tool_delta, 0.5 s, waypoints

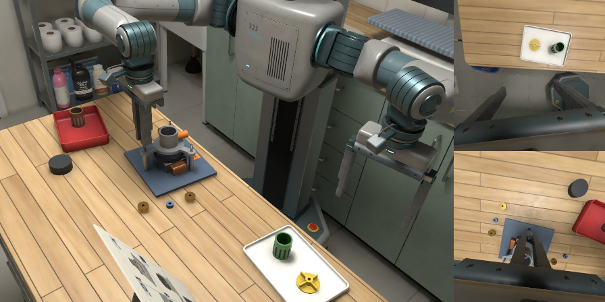R -171 658 880, 0 100 0, -63 0 78, 17. L 324 609 622, 0 100 0, -78 -1 63, 128. Camera 777, 3 62 79, 100 -5 0

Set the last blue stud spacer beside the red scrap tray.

R538587536500500500484 L500500500
